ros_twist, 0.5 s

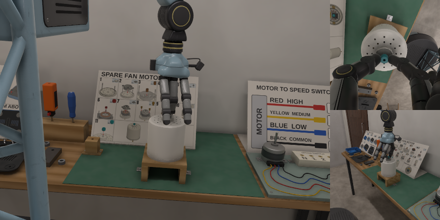R 562 -234 1007, -1 0 -100, -96 -29 1, 14, tips 0 -21 176, 30 111 167, 0 16 179, -30 111 168. Base. Camera -286 -278 1285, 95 6 -32, 9 -99 6

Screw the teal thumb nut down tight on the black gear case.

twist: {linear: {x: -0.001, y: -0.001, z: 0.001}, angular: {x: -0.01, y: 0.01, z: -0.58}}
gripper: {position: 0.000}
thumb: {thumb_x: 0.000, thumb_y: 0.000, thumb_z: 0.000}
index: {index_x: 0.000, index_y: 0.000, index_z: 0.000}
middle: {middle_x: 0.000, middle_y: 0.000, middle_z: 0.000}
ring: {ring_x: 0.000, ring_y: 0.000, ring_z: 0.000}
cmd_vel: {linear: {x: 0.000, y: 0.000}, angular: {z: 0.000}}
